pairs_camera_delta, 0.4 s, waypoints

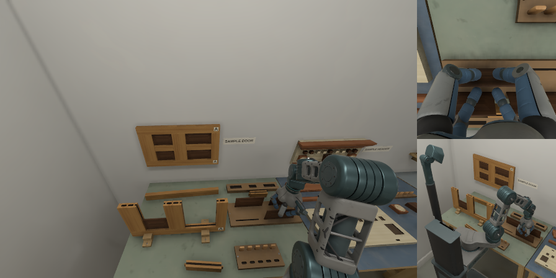R 386 368 723, 0 86 51, -75 -34 57, 37, tips 0 -27 157, 30 0 158, 0 29 157, -27 0 158. Base. Camera 785, 0 -86 -52

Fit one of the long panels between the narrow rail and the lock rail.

position x=-1 y=+5 z=+3 rotation rx=+0.1 ry=+0.0 rz=+0.0 grip=-14 thumb thumb_x=+0 thumb_y=+8 thumb_z=+0 index index_x=-8 index_y=+0 index_z=+0 middle middle_x=+0 middle_y=-7 middle_z=+0 ring ring_x=+8 ring_y=+0 ring_z=+0 | base forward=+0 left=+0 turn_left=+0.0
